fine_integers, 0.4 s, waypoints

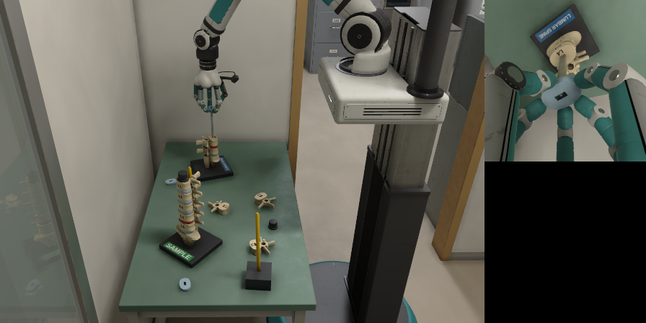R 526 -257 1014, 0 0 -100, 93 37 0, 26, tips 0 -28 146, 27 -9 146, 11 14 146, -10 14 146, -28 -9 146. Base. Camera 396 1250 1679, 1 -86 -51, -100 -1 0
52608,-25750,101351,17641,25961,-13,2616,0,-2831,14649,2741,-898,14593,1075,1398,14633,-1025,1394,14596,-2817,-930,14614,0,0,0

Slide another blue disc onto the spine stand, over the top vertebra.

52577,-25722,99478,17641,25959,-13,1075,0,-2023,14338,1815,-764,14262,869,793,14371,-925,894,14396,-2017,-830,14314,-18,-16,0
